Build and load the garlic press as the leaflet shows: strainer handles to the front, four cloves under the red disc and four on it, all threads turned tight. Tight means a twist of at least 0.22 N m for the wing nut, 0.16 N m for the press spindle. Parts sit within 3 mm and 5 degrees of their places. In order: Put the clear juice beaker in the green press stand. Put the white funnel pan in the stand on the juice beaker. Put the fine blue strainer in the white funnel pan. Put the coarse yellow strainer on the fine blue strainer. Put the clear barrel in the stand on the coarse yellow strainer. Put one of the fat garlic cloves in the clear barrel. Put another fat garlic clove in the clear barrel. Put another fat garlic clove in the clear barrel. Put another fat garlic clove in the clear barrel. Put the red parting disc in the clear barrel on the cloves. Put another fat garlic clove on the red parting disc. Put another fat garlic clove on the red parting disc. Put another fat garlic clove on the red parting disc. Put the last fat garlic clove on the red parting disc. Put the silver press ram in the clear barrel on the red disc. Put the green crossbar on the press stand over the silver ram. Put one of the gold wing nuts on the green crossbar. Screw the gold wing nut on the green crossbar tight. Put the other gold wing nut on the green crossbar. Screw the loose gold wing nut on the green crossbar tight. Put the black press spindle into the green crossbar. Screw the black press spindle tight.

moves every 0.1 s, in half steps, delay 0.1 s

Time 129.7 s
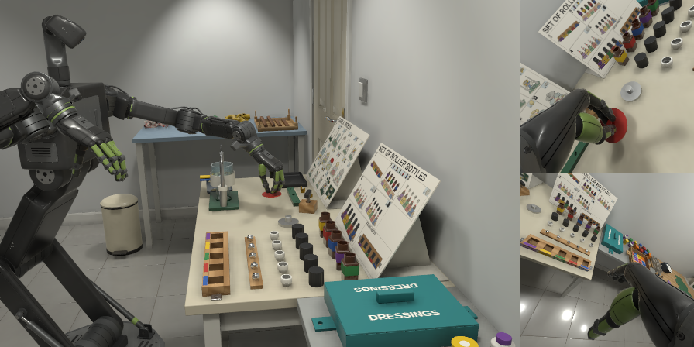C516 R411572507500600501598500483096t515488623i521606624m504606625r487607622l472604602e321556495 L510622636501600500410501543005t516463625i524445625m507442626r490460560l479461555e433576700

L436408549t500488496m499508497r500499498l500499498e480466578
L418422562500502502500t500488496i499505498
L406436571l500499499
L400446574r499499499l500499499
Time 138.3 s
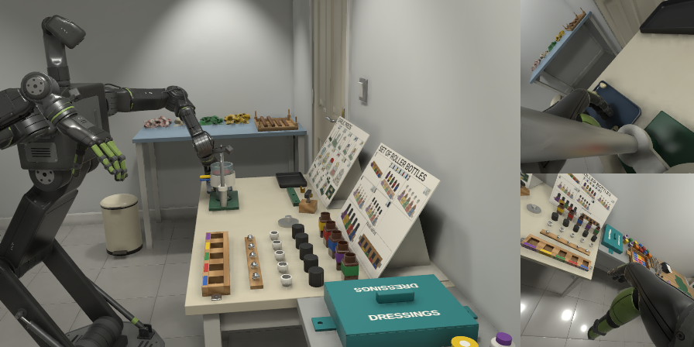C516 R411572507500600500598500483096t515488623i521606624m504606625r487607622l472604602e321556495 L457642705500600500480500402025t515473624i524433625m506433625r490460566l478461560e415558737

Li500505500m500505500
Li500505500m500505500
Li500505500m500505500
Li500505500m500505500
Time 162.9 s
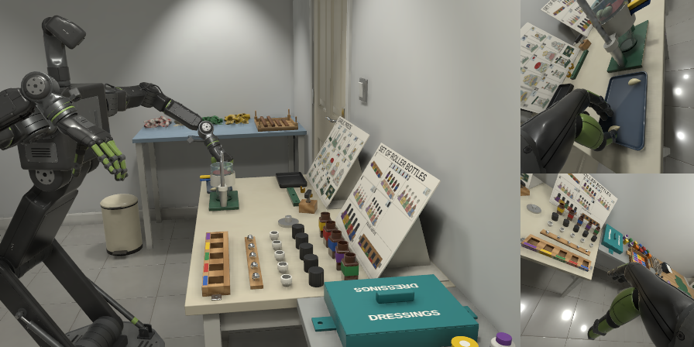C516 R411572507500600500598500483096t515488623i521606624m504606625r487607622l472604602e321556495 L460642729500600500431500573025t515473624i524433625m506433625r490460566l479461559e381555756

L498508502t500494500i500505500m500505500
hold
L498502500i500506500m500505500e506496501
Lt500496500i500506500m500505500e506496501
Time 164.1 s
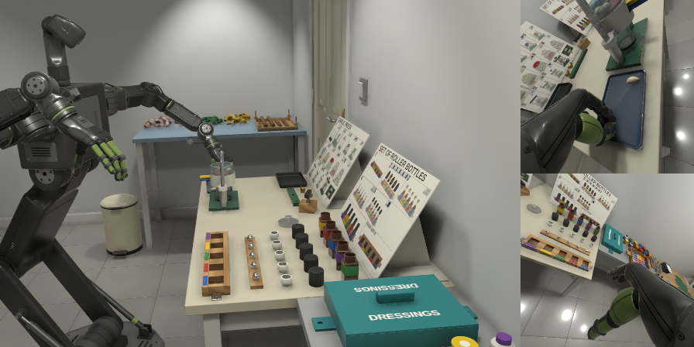C516 R411572507500600500598500483096t515488623i521606624m504606625r487607622l472604602e321556495 L459644729500600500431500573006t515465624i524446625m507442626r490460565l479461558e382555756

Lr500500497l501499498
L500494500r500500497l500500498
L500466498l500500498
L501434496r500500497l500500498
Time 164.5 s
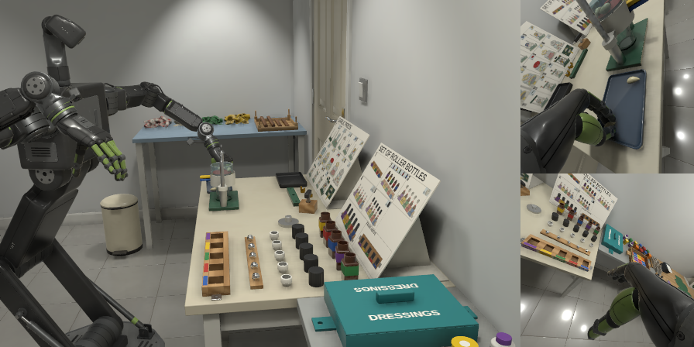C516 R411572507500600500598500483096t515488623i521606624m504606625r487607622l472604602e321556495 L459643729500600500431500573005t515465624i524446626m506442626r490460561l479460555e382555756

L501404496498500500500
L501386496t500490497m500506497r500499497l500499498
L500378498
L501378496500502502500t500489497l500499498e475502502
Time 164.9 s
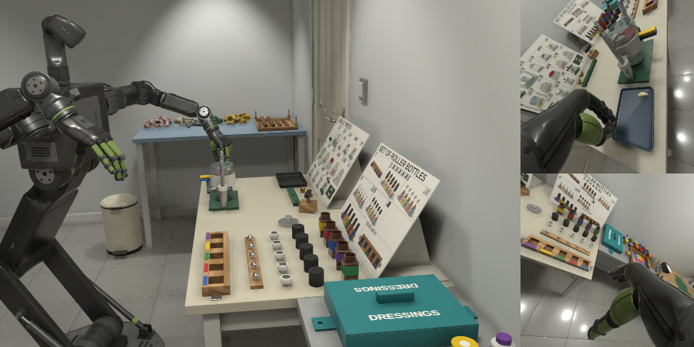C516 R411572507500600500598500483096t515488623i521606624m504606625r487607622l472604602e321556495 L459622729501600500431501572005t515465624i523446625m506443626r490459558l479460553e374553758

L502380486498504502500t500488496i499504498m500507497r499499499e492502499
L505386470498508502500l500499499e509498497
L509398439500516500500r499499499e531492495
L512416409500524500500r500499499
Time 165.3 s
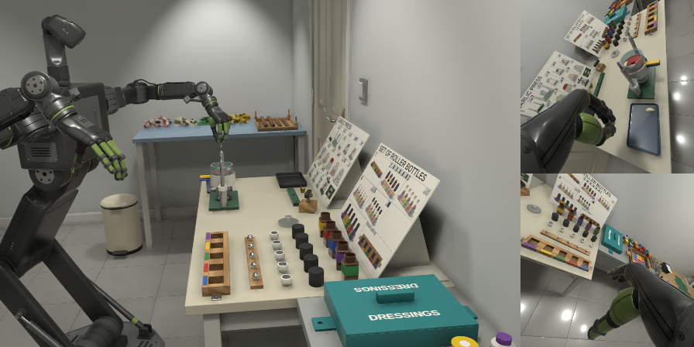C516 R411572507500600500598500483096t515488623i521606624m504606625r487607622l472604602e321556495 L460597725501600500434501575005t515464624i523447625m506442626r490458557l478459551e371553758

L514444383500530502500t500490497
L516468367498532502500t500491497i500503499m500506497r500499499
L515484361498534500500i500502499e581472470
L515490363498536500500r500499500
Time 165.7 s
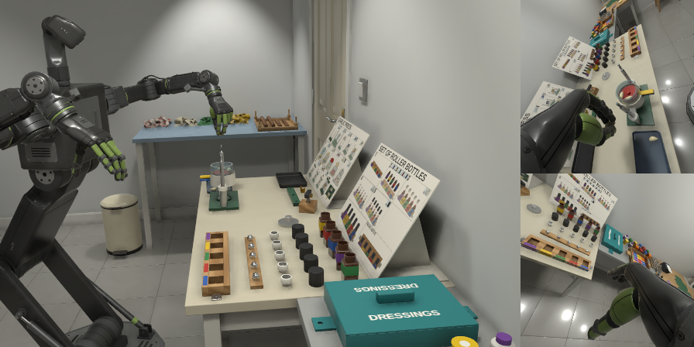C516 R411572507500600500598500483096t515488623i521606624m504606625r487607622l472604602e321556495 L462586699500600500453500588005t515465624i524447625m507442626r490458556l478458551e385550755

L515498365500536500500t500489497i499503499m499507497
L511514372500532500500m499508497
L509542400498526500500t500488496i499504499m499508496e566494455
L504568436498518500500
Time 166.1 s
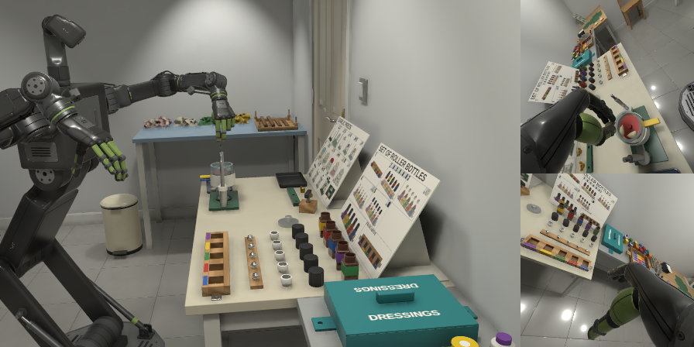C516 R411572507500600500598500483096t515488623i521606624m504606625r487607622l472604602e321556495 L465588671500600501477499597005t515464624i524446625m506442626r490457556l478458551e404545746

L501572470498508498500
L499562494
L497536504
Lt500492497i499502499m500506497
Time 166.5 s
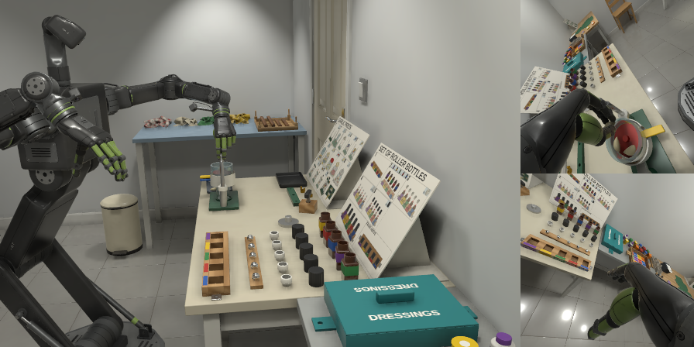C516 R411572507500600500598500483096t515488623i521606624m504606625r487607622l472604602e321556495 L466602664500600500483500598005t515464624i524447625m506442626r490457556l478458551e411548741

hold
hold
Lt500491498
hold
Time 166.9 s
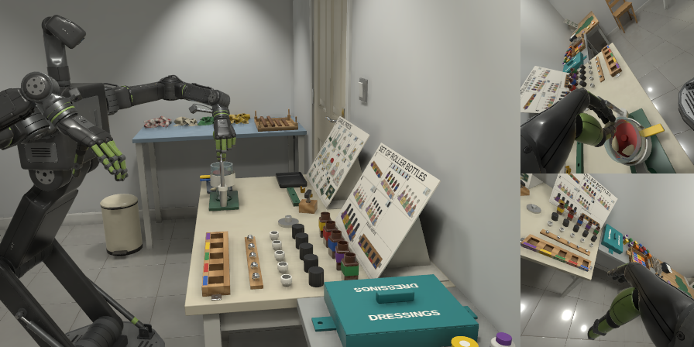C516 R411572507500600500598500483096t515488623i521606624m504606625r487607622l472604602e321556495 L466603664500600500482500598006t515465624i523446625m507442625r490457556l478458551e411548741

hold
L497498504
hold
hold
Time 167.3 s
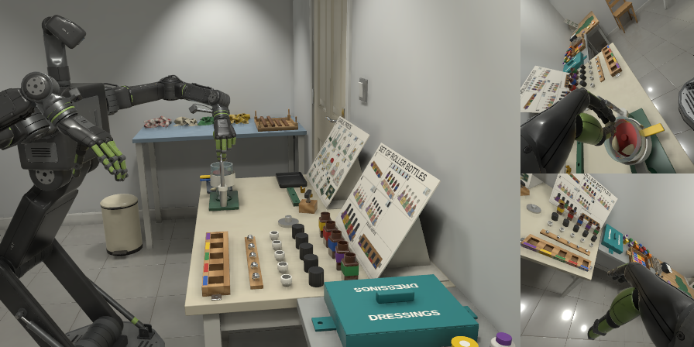C516 R411572507500600500598500483096t515488623i521606624m504606625r487607622l472604602e321556495 L466603665500600500482500598005t515465625i523446625m507442625r490457556l478458551e410548741

hold
L496514499500508500500
L496528497500514500500t500493498i500501500m499505498
L496522497500510500500t500498499m500502499
L498508500t500501500i500499500m500499500
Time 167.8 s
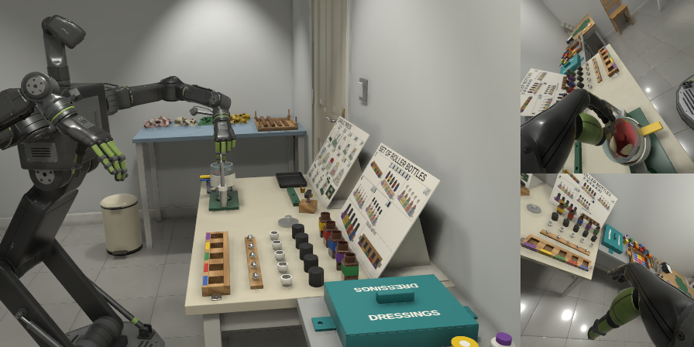C516 R411572507500600500598500483096t515488623i521606624m504606625r487607622l472604602e321556495 L466606664500600500488500599006t515465625i524446625m507442626r490457556l478458551e411550740

Lt500503500i500497500m500497500
Lt500505500i500494500m500495500
Lt500506500i500491500m500493500r500502503l500501504
Lt500504500m500496500r500501503l500501503
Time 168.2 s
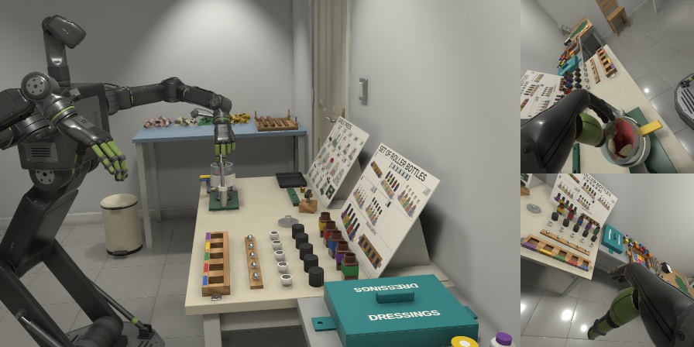C516 R411572507500600500598500483096t515488623i521606624m504606625r487607622l472604602e321556495 L466607664500600500489500599012t515468625i524443625m507439626r490457556l478458551e412550740

Lt500501500r500502507l501502506
Li500498500r500500504l500501503
L498494500r500500504l500500503
L498470502r500500502l500500502
